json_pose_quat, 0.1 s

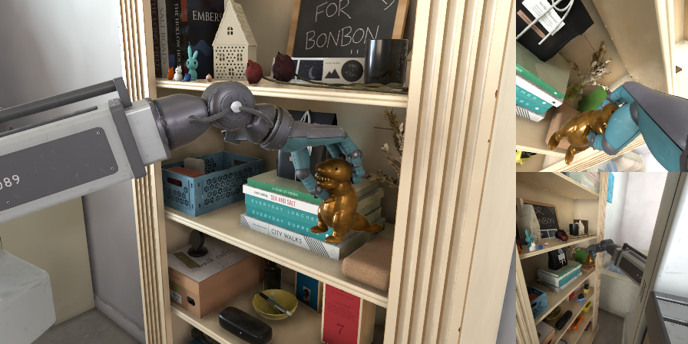R 447 536 1148, 42 23 -88, 38 83 40, 39, tips 15 17 121, 22 70 123, 4 73 123, -12 67 120, -28 68 108. Camera 695 -79 1352, -53 80 -27, 83 55 0
{"arm": {"position": [0.447, 0.536, 1.148], "rotation": [0.181, 0.236, 0.940, 0.167], "gripper": 0.039, "thumb": [0.015, 0.017, 0.121], "index": [0.022, 0.070, 0.123], "middle": [0.004, 0.073, 0.123], "ring": [-0.012, 0.067, 0.120], "little": [-0.028, 0.068, 0.108]}}

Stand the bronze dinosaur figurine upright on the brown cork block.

{"arm": {"position": [0.469, 0.546, 1.142], "rotation": [0.166, 0.167, 0.950, 0.206], "gripper": 0.024, "thumb": [0.015, 0.030, 0.119], "index": [0.021, 0.063, 0.122], "middle": [0.005, 0.064, 0.121], "ring": [-0.012, 0.065, 0.119]}}
